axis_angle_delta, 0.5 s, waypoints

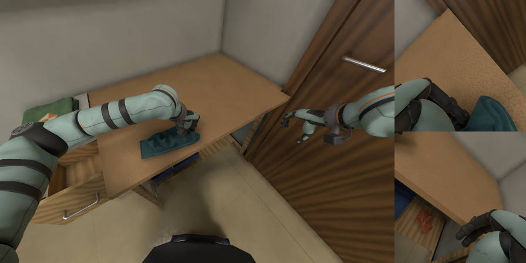R 510 -280 864, 0 0 -100, 94 33 0, 49, tips 12 9 104, 17 71 105, 3 70 105. L 559 49 795, -6 6 -100, -74 67 9, 4, tips 12 -20 104, 18 -36 103, 3 -37 104. Base. Head 3 34. Camera 240 4 1206, 61 4 -79, 5 -100 -2

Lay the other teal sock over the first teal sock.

right position: 0.1 0.0 0.0; gripper: 4.9; thumb: 0.0 0.0 0.0; index: 0.0 0.0 0.0; middle: 0.0 0.0 0.0
left position: -0.1 0.3 0.8; rotation: -0.65 -0.53 -0.54 1.4; gripper: 0.0; thumb: 0.2 -2.3 -0.6; index: -0.2 1.0 -0.5; middle: 0.1 0.6 -0.2
base: 0.0 0.0 0.0
head: -0.1 0.0
